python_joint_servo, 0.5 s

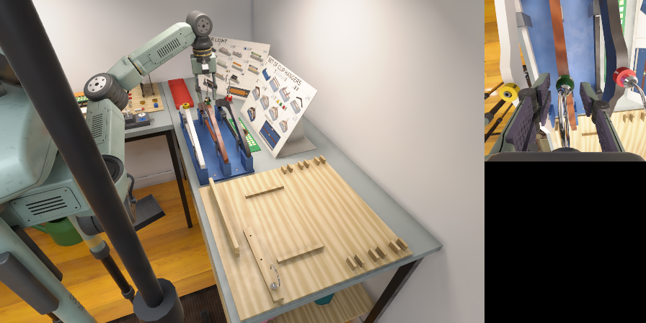R joints -88 110 72 74 74 112 109, 592 412 233, 0 0 -100, 98 -18 0, 40. Torso joints 603. Base. Camera 376 -520 681, 27 73 -63, 93 -37 -3
arm.servo_j([-1.540, 1.923, 1.257, 1.291, 1.296, 1.957, 1.895])
arm.gripper.move(0.040)
torso.move(0.603)
base.move(0.000, 0.000, 0.000)

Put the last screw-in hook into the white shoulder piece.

arm.servo_j([-1.554, 1.936, 1.243, 1.353, 1.258, 1.953, 1.726])
